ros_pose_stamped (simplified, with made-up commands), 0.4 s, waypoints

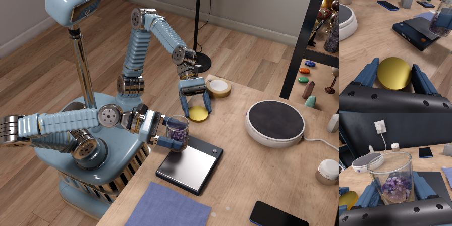R 526 -212 969, 94 27 -20, 28 -96 -1, 70. L 509 -23 899, 58 -66 -48, -75 -66 0, 73. Camera 804 -837 1743, -32 63 -70, 89 46 1
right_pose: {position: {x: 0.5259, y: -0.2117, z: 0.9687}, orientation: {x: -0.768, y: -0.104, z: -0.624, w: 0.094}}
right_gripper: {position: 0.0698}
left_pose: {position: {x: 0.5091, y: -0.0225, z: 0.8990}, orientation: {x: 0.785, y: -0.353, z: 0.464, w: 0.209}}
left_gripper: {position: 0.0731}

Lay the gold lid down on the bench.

right_pose: {position: {x: 0.5758, y: -0.2547, z: 0.9715}, orientation: {x: -0.774, y: -0.055, z: -0.629, w: 0.049}}
right_gripper: {position: 0.0605}
left_pose: {position: {x: 0.5088, y: -0.0225, z: 0.8988}, orientation: {x: 0.783, y: -0.356, z: 0.465, w: 0.210}}
left_gripper: {position: 0.0632}
